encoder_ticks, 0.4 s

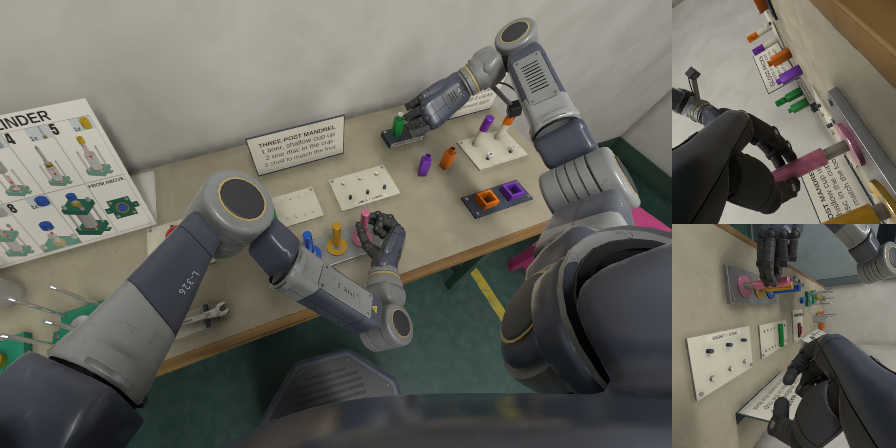R joints 48 72 -58 42 106 -102 -145, 577 -320 176, 50 38 -78, -61 79 0, 6, tips 17 32 106, 18 62 108, 6 43 74, -10 40 66, -21 39 60. L joints -33 70 -126 80 -1 -98 47, 401 -166 92, 93 31 -19, -32 95 -3, 14, tips 15 -32 124, 24 -61 126, 6 -61 124, -10 -43 56, -22 -42 51. Torso joints 590. Base. Head -14 59. Camera 100 -19 635, 50 -13 -86, -25 -97 0
2592,2864,1387,2530,3252,888,396,6,17,32,106,18,62,108,6,43,74,-10,40,66,-21,39,60,1672,2846,616,2958,2034,928,2587,14,15,-32,124,24,-61,126,6,-61,124,-10,-43,56,-22,-42,51,590,0,0,2048,1883,2717

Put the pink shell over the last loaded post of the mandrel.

2592,2864,1388,2530,3252,888,396,6,17,32,107,19,62,108,6,44,73,-10,40,66,-21,39,60,1663,2825,606,2930,2028,938,2603,0,15,-31,124,24,-62,126,6,-62,125,-10,-43,56,-22,-42,51,590,0,0,2048,1884,2717
